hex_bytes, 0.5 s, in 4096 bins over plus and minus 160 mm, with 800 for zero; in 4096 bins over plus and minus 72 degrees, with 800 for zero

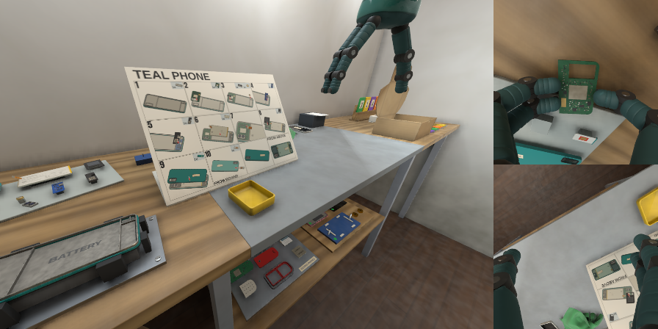R 227 -4 344, 0 100 0, -99 0 -13, 126, tips 0 -75 146, 12 74 147, -12 74 147. L -514 224 138, -11 99 9, -40 4 -92, 33, tips 0 27 130, 12 -23 131, -12 -23 131. Base. Camera 228, 0 43 90, 100 0 0

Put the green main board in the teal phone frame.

8008008008008008000008008008008008008008008008007F9805755800800800DAA800800800800800800800800800800800800
